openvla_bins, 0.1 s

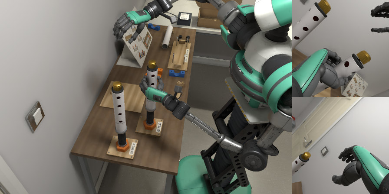R -84 -239 1012, -55 75 38, -58 -2 -81, 56, tips 15 11 124, 21 82 126, 4 82 125, -12 83 122, -27 85 110. L 25 -87 1150, -10 -71 70, 100 -6 8, 42, tips 15 -15 124, 21 -72 126, 4 -72 125, -13 -73 122, -27 -69 109. Base. Camera 1114, 1 -71 -70

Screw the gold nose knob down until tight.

144 138 138 144 131 104 148 128 128 128 128 128 128 128 128 128 128 128 128 128 128 128 128 128 128 128 128 128 73 128 128 128 128 128 128 128 128 128 128 128 128 128 128 128 128 128 128
